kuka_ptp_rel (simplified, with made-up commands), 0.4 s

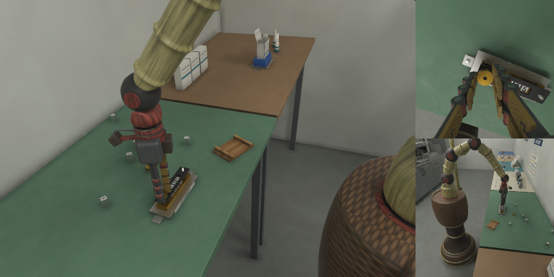R joints -30 20 35 88 1 38 162, 527 288 70, -1 1 -100, 74 -68 -1, 25. Torso joints 263. Base. Camera 5 573 618, 62 -54 -57, -69 -72 -7

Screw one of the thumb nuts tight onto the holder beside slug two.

PTP_REL {A1 -0.07, A2 -0.02, A3 0.02, A4 0.01, A5 -0.15, A6 -0.09, A7 1.19}
GRIP(36.6)
